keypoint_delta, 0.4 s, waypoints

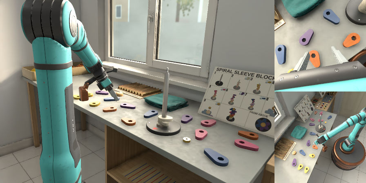R -116 370 1145, 49 85 18, 35 -1 -94, 73. Base. Camera 467, 1 28 96, 100 -3 0

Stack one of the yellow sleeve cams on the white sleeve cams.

R389512588428511508488512545 B500500500
